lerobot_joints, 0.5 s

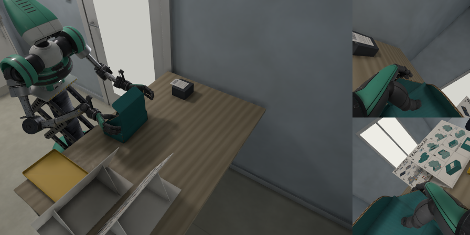R joints 27 24 -31 105 -32 -51 146, 652 -157 989, 88 46 -14, 46 -89 -2, 68, tips 15 6 125, 21 89 126, 4 89 125, -12 91 122, -28 91 109. L joints 33 15 -31 98 -23 -43 132, 676 72 1004, 76 -64 -15, -64 -77 3, 68, tips 15 -7 125, 21 -89 126, 4 -90 125, -12 -90 121, -27 -91 108. Torso joints 250. Base. Camera 1356 -885 1931, -32 65 -69, 90 43 -1
{"right_j1.pos": 27.1, "right_j2.pos": 24.3, "right_j3.pos": -30.6, "right_j4.pos": 104.9, "right_j5.pos": -32.1, "right_j6.pos": -51.5, "right_j7.pos": 145.7, "right_grip.pos": 71, "right_thumb_x.pos": 14.8, "right_thumb_y.pos": 6.3, "right_thumb_z.pos": 124.9, "right_index_x.pos": 20.9, "right_index_y.pos": 88.9, "right_index_z.pos": 125.7, "right_middle_x.pos": 4.1, "right_middle_y.pos": 89.4, "right_middle_z.pos": 125.1, "right_ring_x.pos": -12.5, "right_ring_y.pos": 90.6, "right_ring_z.pos": 121.5, "right_little_x.pos": -27.7, "right_little_y.pos": 90.6, "right_little_z.pos": 108.8, "left_j1.pos": 32.7, "left_j2.pos": 15.0, "left_j3.pos": -30.5, "left_j4.pos": 97.9, "left_j5.pos": -22.5, "left_j6.pos": -42.8, "left_j7.pos": 131.6, "left_grip.pos": 70, "left_thumb_x.pos": 15.0, "left_thumb_y.pos": -6.7, "left_thumb_z.pos": 124.8, "left_index_x.pos": 20.9, "left_index_y.pos": -88.8, "left_index_z.pos": 125.8, "left_middle_x.pos": 3.9, "left_middle_y.pos": -89.7, "left_middle_z.pos": 125.3, "left_ring_x.pos": -12.3, "left_ring_y.pos": -90.3, "left_ring_z.pos": 121.5, "left_little_x.pos": -27.2, "left_little_y.pos": -91.3, "left_little_z.pos": 108.1, "t1.pos": 249.9, "forward.pos": 0.0, "left.pos": 0.0, "turn_left.pos": 0.0}

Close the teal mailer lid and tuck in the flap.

{"right_j1.pos": 22.2, "right_j2.pos": 28.0, "right_j3.pos": -27.2, "right_j4.pos": 111.4, "right_j5.pos": -31.6, "right_j6.pos": -53.1, "right_j7.pos": 145.9, "right_grip.pos": 74, "right_thumb_x.pos": 14.8, "right_thumb_y.pos": 4.0, "right_thumb_z.pos": 124.8, "right_index_x.pos": 20.9, "right_index_y.pos": 89.7, "right_index_z.pos": 125.6, "right_middle_x.pos": 4.2, "right_middle_y.pos": 89.9, "right_middle_z.pos": 125.2, "right_ring_x.pos": -12.5, "right_ring_y.pos": 90.4, "right_ring_z.pos": 121.5, "right_little_x.pos": -27.4, "right_little_y.pos": 91.8, "right_little_z.pos": 108.7, "left_j1.pos": 27.7, "left_j2.pos": 17.7, "left_j3.pos": -27.6, "left_j4.pos": 104.0, "left_j5.pos": -23.8, "left_j6.pos": -44.2, "left_j7.pos": 132.1, "left_grip.pos": 74, "left_thumb_x.pos": 14.9, "left_thumb_y.pos": -4.0, "left_thumb_z.pos": 124.9, "left_index_x.pos": 20.9, "left_index_y.pos": -89.7, "left_index_z.pos": 125.7, "left_middle_x.pos": 3.9, "left_middle_y.pos": -90.2, "left_middle_z.pos": 125.3, "left_ring_x.pos": -12.3, "left_ring_y.pos": -90.0, "left_ring_z.pos": 121.5, "left_little_x.pos": -27.2, "left_little_y.pos": -90.6, "left_little_z.pos": 108.5, "t1.pos": 249.6, "forward.pos": 0.0, "left.pos": -0.1, "turn_left.pos": 0.0}
